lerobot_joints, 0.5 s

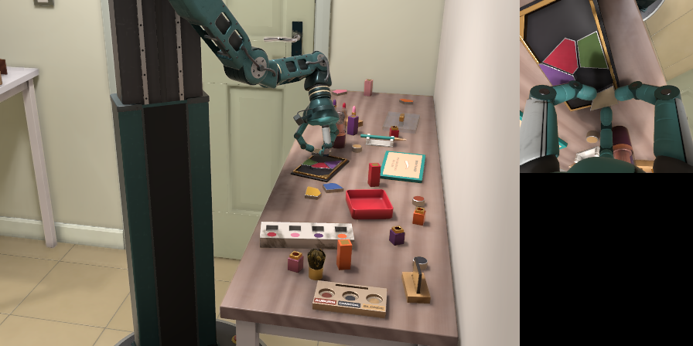R joints -114 33 54 -35 -106 -63, -40 424 21, 0 0 -100, -99 13 0, 30, tips 0 -25 137, 19 11 137, -20 11 137. Torso joints 777. Base. Camera 1456 -340 710, -85 33 -41, 36 93 0
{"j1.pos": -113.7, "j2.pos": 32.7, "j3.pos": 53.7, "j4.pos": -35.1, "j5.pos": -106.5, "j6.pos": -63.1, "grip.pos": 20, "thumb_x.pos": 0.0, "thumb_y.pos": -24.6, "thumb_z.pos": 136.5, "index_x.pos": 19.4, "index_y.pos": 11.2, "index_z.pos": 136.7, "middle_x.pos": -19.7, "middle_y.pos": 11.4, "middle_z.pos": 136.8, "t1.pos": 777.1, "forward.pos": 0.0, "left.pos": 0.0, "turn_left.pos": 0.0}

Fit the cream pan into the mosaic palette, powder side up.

{"j1.pos": -113.7, "j2.pos": 33.4, "j3.pos": 50.5, "j4.pos": -34.7, "j5.pos": -104.5, "j6.pos": -61.3, "grip.pos": 10, "thumb_x.pos": 0.0, "thumb_y.pos": -20.5, "thumb_z.pos": 134.4, "index_x.pos": 17.5, "index_y.pos": 7.3, "index_z.pos": 135.2, "middle_x.pos": -16.7, "middle_y.pos": 6.4, "middle_z.pos": 134.6, "t1.pos": 777.1, "forward.pos": -0.1, "left.pos": 0.0, "turn_left.pos": 0.0}
